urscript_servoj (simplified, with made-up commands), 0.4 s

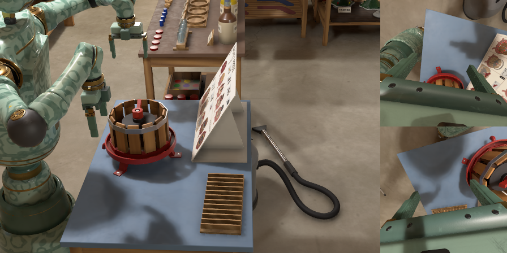R joints 103 66 -77 134 147 -126 -59, 347 -264 1075, 2 -1 -100, 12 99 0, 110. L joints 98 57 -78 121 -127 125 104, 407 243 1057, 0 0 -100, 99 -12 0, 110. Torso joints 323. Base. Camera 602 -1648 1915, 1 85 -53, 100 -4 -4
right: servoj([1.7960, 1.1563, -1.3521, 2.3401, 2.5683, -2.1964, -1.0372])
right: rq_move(0)
left: servoj([1.7182, 0.9940, -1.3693, 2.1158, -2.2099, 2.1757, 1.8209])
left: rq_move(0)
set_torso([0.323])
set_base([0.000, 0.000, 0.0000])

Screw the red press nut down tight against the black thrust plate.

halt
